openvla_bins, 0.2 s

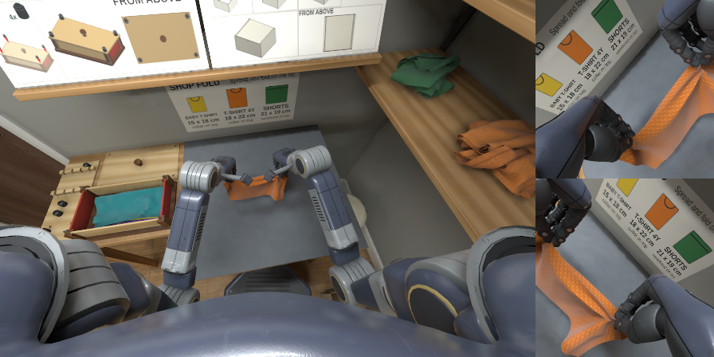R 45 -20 690, 0 50 87, -42 -79 45, 0, tips 15 38 125, 21 49 125, 7 49 126, -13 47 122, -27 49 109. L -127 3 676, 0 50 87, -13 86 -49, 0, tips 14 -45 123, 22 -52 126, 5 -48 126, -13 -47 122, -27 -49 109. Base. Head 0 60. Camera 724, 0 -50 -87

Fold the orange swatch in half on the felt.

127 126 137 128 128 128 0 128 128 128 128 128 128 128 128 128 128 128 128 128 128 128 128 126 137 128 128 128 0 128 128 128 128 128 128 128 128 128 128 128 128 128 128 128 128 128 128 128 128
